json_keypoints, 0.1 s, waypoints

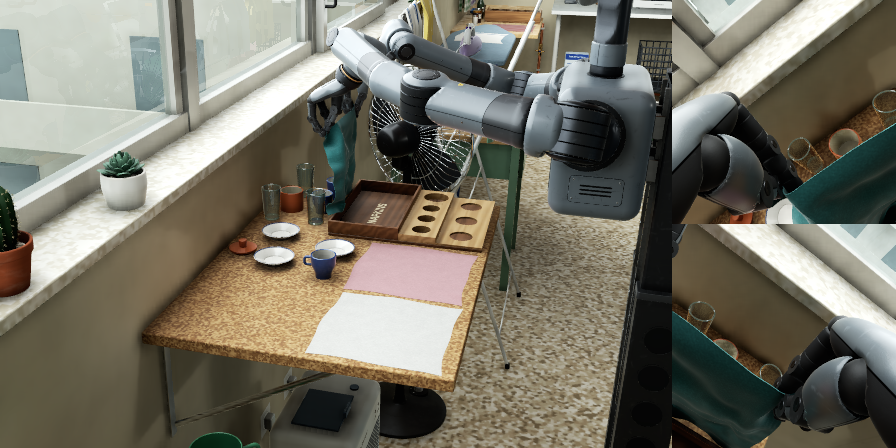R 642 -343 249, -1 7 -100, 100 5 -1, 0, tips 13 46 123, 24 49 125, 6 55 125, -13 48 121. L 663 -182 250, 0 -7 -100, -100 5 -1, 0, tips 7 -48 120, 23 -38 120, 6 -58 128, -13 -47 121. Base. Camera 91 1618 794, 27 -88 -39, -96 -29 0
{"right": {"points": [643.8, -351.8, 368.3, 632.4, -343.6, 248.7, 652.4, -342.6, 248.5], "thumb": [12.5, 45.8, 123.0], "index": [23.7, 49.5, 124.6], "middle": [5.6, 55.2, 125.4], "ring": [-12.6, 47.6, 121.1]}, "left": {"points": [662.6, -173.8, 370.1, 653.1, -182.0, 250.3, 673.0, -182.9, 250.4], "thumb": [6.8, -48.0, 120.4], "index": [22.7, -37.9, 119.9], "middle": [5.6, -57.7, 128.1], "ring": [-12.6, -47.4, 121.3]}, "base": [0.0, 0.0, 0.000]}

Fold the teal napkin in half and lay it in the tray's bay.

{"right": {"points": [630.0, -352.7, 357.1, 618.4, -344.5, 237.5, 638.4, -343.4, 237.4], "thumb": [21.8, 78.2, 105.8], "index": [21.9, 30.2, 115.3], "middle": [5.6, 41.3, 119.0], "ring": [-13.1, 47.8, 121.0]}, "left": {"points": [644.6, -176.7, 359.4, 635.5, -184.4, 239.6, 655.4, -185.5, 239.8], "thumb": [21.7, -75.5, 105.8], "index": [21.7, -28.7, 114.6], "middle": [5.6, -39.3, 119.3], "ring": [-12.2, -48.1, 121.3]}}
